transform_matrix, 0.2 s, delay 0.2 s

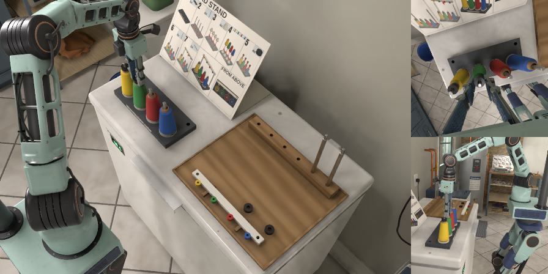R 486 306 163, 0 -1 -100, -9 -100 1, 27. Base. Camera -35 -553 1209, 40 42 -82, 72 -70 -1
matrix: 0.996 -0.090 0.002 0.486 -0.090 -0.996 -0.008 0.306 0.003 0.007 -1.000 0.163; gripper: 0.027
base: 0.000 0.000 0.000

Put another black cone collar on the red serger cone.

matrix: 0.996 -0.090 0.003 0.486 -0.090 -0.996 -0.009 0.306 0.004 0.008 -1.000 0.162; gripper: 0.044
